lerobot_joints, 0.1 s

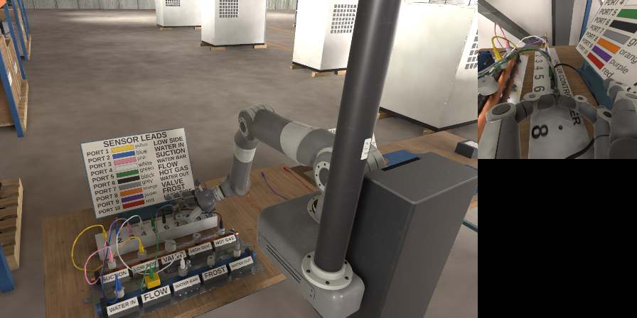R joints 3 88 -8 68 68 86 -87, 702 168 77, 21 90 -39, 97 -24 -2, 6, tips 0 -17 159, 30 94 177, 0 12 161, -30 94 177. Torso joints 983. Base. Camera -367 541 898, 76 -47 -45, -51 -86 3
{"j1.pos": 2.8, "j2.pos": 87.9, "j3.pos": -7.7, "j4.pos": 67.8, "j5.pos": 67.8, "j6.pos": 85.6, "j7.pos": -86.9, "grip.pos": 4, "thumb_x.pos": 0.0, "thumb_y.pos": -17.2, "thumb_z.pos": 158.5, "index_x.pos": 30.3, "index_y.pos": 93.6, "index_z.pos": 176.7, "middle_x.pos": 0.0, "middle_y.pos": 11.8, "middle_z.pos": 161.1, "ring_x.pos": -30.3, "ring_y.pos": 93.8, "ring_z.pos": 176.7, "t1.pos": 982.6, "forward.pos": 0.0, "left.pos": 0.0, "turn_left.pos": 0.0}

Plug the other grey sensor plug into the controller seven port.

{"j1.pos": 2.9, "j2.pos": 89.0, "j3.pos": -7.7, "j4.pos": 66.6, "j5.pos": 67.8, "j6.pos": 85.4, "j7.pos": -86.7, "grip.pos": 0, "thumb_x.pos": 0.0, "thumb_y.pos": -7.2, "thumb_z.pos": 152.5, "index_x.pos": 30.3, "index_y.pos": 94.6, "index_z.pos": 176.7, "middle_x.pos": 0.0, "middle_y.pos": -4.2, "middle_z.pos": 151.1, "ring_x.pos": -30.3, "ring_y.pos": 93.9, "ring_z.pos": 176.7, "t1.pos": 982.5, "forward.pos": 0.0, "left.pos": 0.0, "turn_left.pos": 0.0}
